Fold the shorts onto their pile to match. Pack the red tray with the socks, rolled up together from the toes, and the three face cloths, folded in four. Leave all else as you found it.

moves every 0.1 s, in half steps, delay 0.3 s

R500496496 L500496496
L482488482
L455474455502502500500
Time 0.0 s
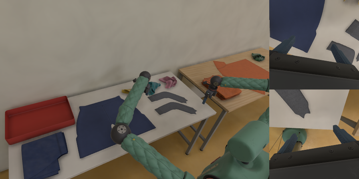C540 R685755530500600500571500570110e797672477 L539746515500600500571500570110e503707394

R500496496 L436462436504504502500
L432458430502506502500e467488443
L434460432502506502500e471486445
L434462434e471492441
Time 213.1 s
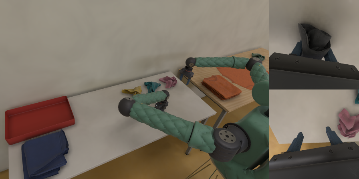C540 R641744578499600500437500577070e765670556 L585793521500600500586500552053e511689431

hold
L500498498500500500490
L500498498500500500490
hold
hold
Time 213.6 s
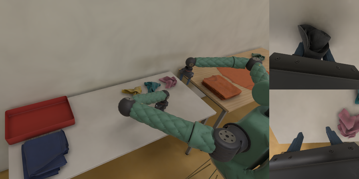C540 R641744578499600500437500577070e765670556 L585793521500600500586500552035e511689431

L500498498500500500490
L500498498500500500490
L500498498500500500490
hold
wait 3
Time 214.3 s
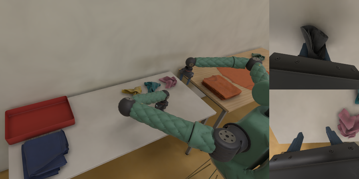C540 R641744578499600500437500577070e765670556 L585793521500600500586500552027e511689431

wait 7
L500484498500500500496
L500472498500500500507
L502466498
L502466496
L500466498
L498464498
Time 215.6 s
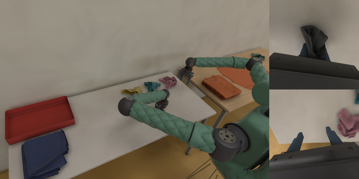C540 R641744578499600499437500577070e765670556 L585790521500600500585500552025e510688431

L484454496e496480494
L468442493e489470480
L456434491e483470470
L454434489e485474468
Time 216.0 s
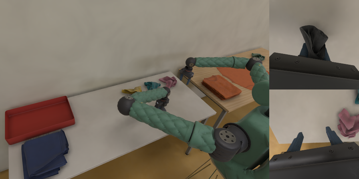C540 R641744578499600500437500577070e765670556 L585783521500600500585500552026e509685429

L456436491e489476474
L458436491e491478476
L456434491e491476474
L458438491e491480474
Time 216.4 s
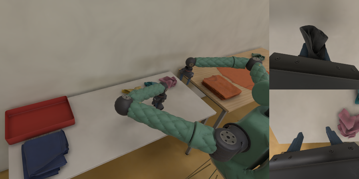C540 R641744578499600500437500578070e765670556 L576770519500600500586500552026e506677422

L458436491e493478476
L460440491
L474460493
hold
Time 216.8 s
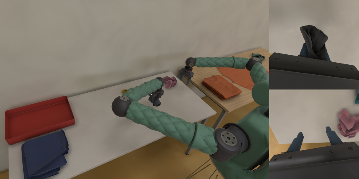C540 R641744578499600500437500578070e765670556 L567758518500600500585500552026e503671414

L500496500
hold
hold
hold
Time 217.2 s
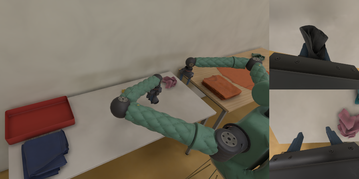C540 R641744578499600500437500578070e765670556 L563751517500600500586500552026e501668409

hold
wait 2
B501502500
B502504500
B502505500
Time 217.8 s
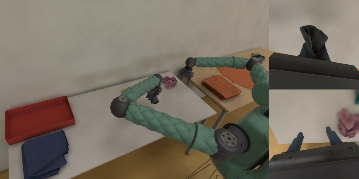C540 R641744578499600500437500577070e765670556 L563751517500600500585500552026e501668409

L500498498 B503506500
B504507500
B504509500
B504509500
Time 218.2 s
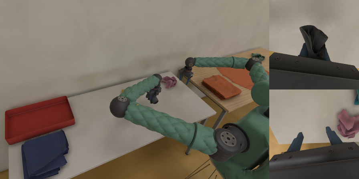C540 R639744578499600499437500577070e763670556 L561751517500600500585500552026e500668409

B504509500
B505509501
B505510501
B504510500
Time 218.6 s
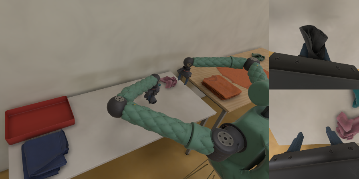C540 R636744578499600499437500577070e760670555 L558751517500600500585500552026e496668409

B504509500
B504508500
B504507500
B503506500
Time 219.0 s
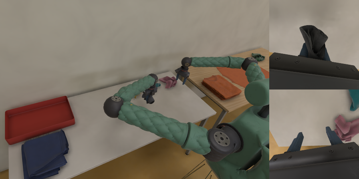C540 R631744577499600499437500577070e755670555 L553751517500600500585500552026e492668409

B502505500
B501504500
hold
hold
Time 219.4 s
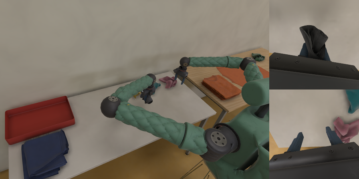C540 R627744577499600500437500577070e752670555 L550751516500600500585500552026e489668409

B501501500
B502503500
B502504500
B502505500
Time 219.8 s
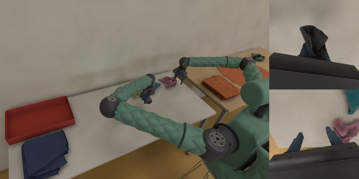C540 R626744577499600500437500577070e751670555 L549751516500600500585500552026e488668408

B503507500
B504508500
B504509500
B504509501
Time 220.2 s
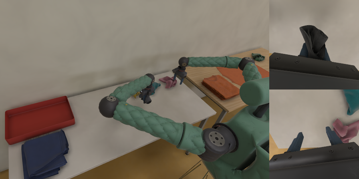C540 R625744577499600499437500577070e749670555 L547751516500600500585500552026e486668408

B505510501
B505510500
B504509500
B504509500
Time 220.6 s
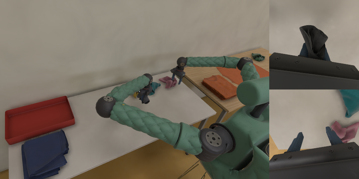C540 R621744577499600500437500577070e745670555 L543751516500600500585500552026e482668408

B504508500
B504507500
B503506501
B502505500
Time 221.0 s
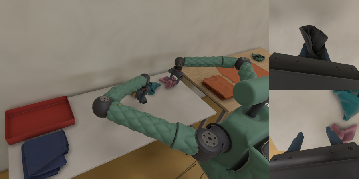C540 R616744576499600500437500577070e740670555 L538751515500600500585500552026e477668408

B501504500
hold
hold
B501501500
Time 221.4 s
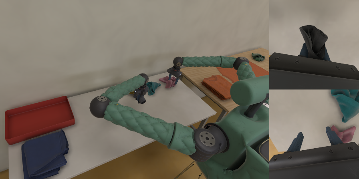C540 R613744576499600500437500577070e738670555 L535751515500600500585500552026e475668407

B502503500
B502504500
B503506500
B504507500
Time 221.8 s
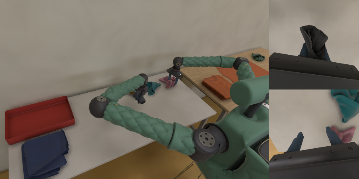C540 R612744576499600500436500577070e737670554 L535751515500600500585500552026e474668407

B504508500
B504509500
B504509500
B504509500
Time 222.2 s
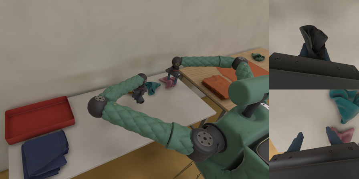C540 R610744576499600499436500577070e734670555 L532751515500600500585500552026e471668407

B504510501
B505510500
B504509500
B504508500
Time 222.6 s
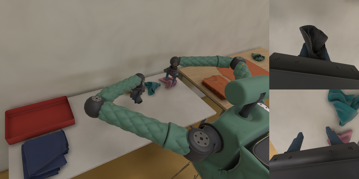C540 R606744576499600500436500577070e730670554 L528751515500600500585500552026e467668407

B503507501
B503506500
B502504500
B502503500
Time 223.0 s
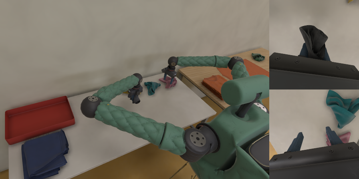C540 R601744575500600500436500577070e726670554 L524751514500600500585500552026e463668406

hold
hold
B501502500
B501503500
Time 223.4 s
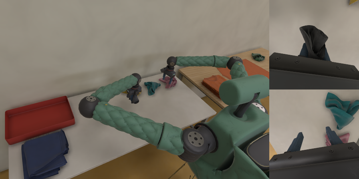C540 R599744575499600500436500577070e723670554 L521751514500600500585500552026e461668406

B502505500
B503506500
B503507500
B504508500
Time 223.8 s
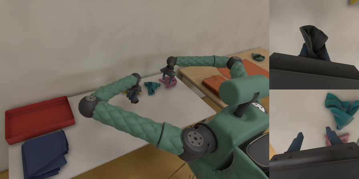C540 R598744575499600500436500577070e723670554 L521751514500600500585500552026e460668406

B504509500
B504509500
B505510501
B505510501
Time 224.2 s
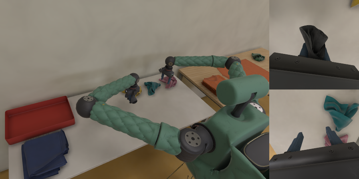C540 R595744575499600499436500577070e719670554 L518751514500600500585500552026e457668406

B504509500
B504509500
B504508500
B503507500
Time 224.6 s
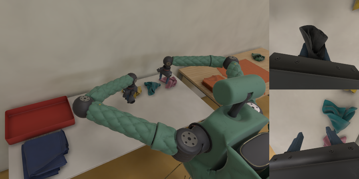C540 R590744575499600500436500577070e715670554 L513751514500600500585500553026e452668406

B503506500
B502504500
B501503500
hold
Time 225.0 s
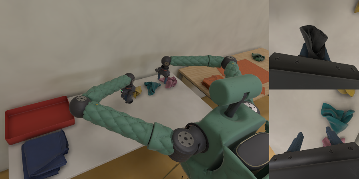C540 R587744575499600500436500577070e711670553 L509751513500600500585500552026e449668405

hold
B501502500
B502503500
B503505500
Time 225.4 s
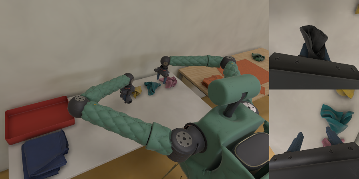C540 R585744574499600500436500577070e710670553 L508751513500600500585500552026e447668405

B503506500
B503507500
B504508501
B504509501
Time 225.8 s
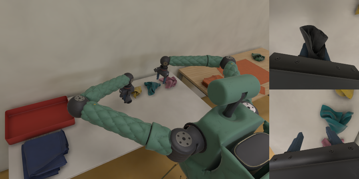C540 R584744575499600500436500577070e708670553 L507751513500600500585500552026e446668405

B504510500
B505510500
B505509500
B504509500
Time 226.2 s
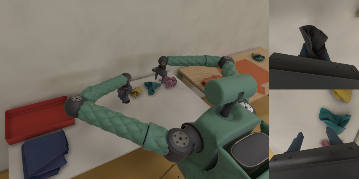C540 R580744574499600500436500577070e704670553 L503751513500600500585500553026e442668405

B504509500
B504508500
B503507500
B502505500
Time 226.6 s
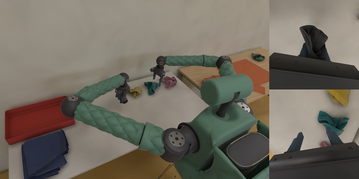C540 R575744574499600499436500577070e700670553 L498751513500600500585500553026e438668404

B502504500
hold
hold
B501501501
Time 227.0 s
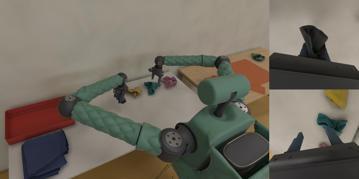C540 R572744574500600500436500577070e697670553 L495751512500600500585500553026e435668404

B501503501
B502504500
B502505499
B503506500
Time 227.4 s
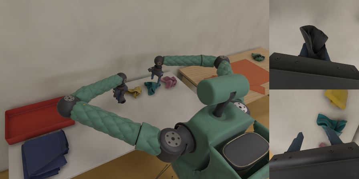C540 R571744574499600500436500577070e696670553 L494751512500600500585500553026e434668404

B504507500
B504508500
B504509500
B504510501
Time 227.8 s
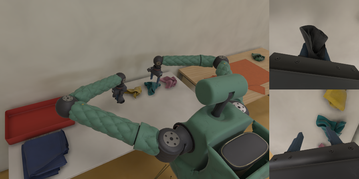C540 R569744573499600500436500577070e694670552 L492751512500600500585500553026e431668404

B504510501
B505509500
B505509500
B504509500
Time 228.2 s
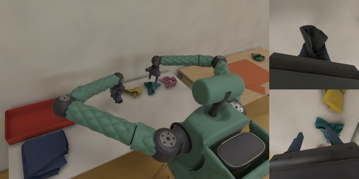C540 R565744573499600499436500577070e689670552 L488751512500600500585500553026e427668403

B503508500
B503507500
B503505500
B502504500
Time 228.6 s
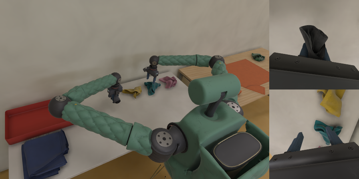C540 R560744573499600499436500577070e685670552 L483751511500600500585500553026e423668403

hold
B501502500
hold
B502503500
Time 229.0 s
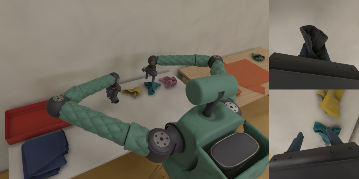C540 R558744573499600500436500577070e683670552 L481751511500600500585500553026e421668403

B503506500
B503508500
B503508500
B504508501
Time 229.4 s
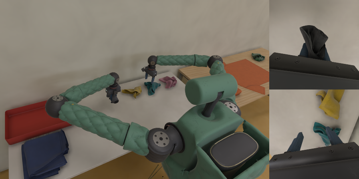C540 R557744573499600500436500577070e681670552 L480751511500600500585500553026e420668403

B504508501
B503506500
hold
hold
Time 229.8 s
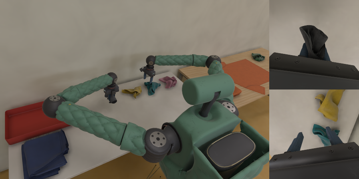C540 R553744572499600500436500577070e678670552 L476751511500600500585500553026e416668402

hold
hold
hold
hold
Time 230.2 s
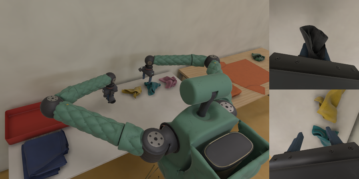C540 R551744572500600500436500577070e676670552 L474751511500600500585500553026e414668402

L458498495
L416496492500502500500
L394496489e489512464
L398498489e491506468
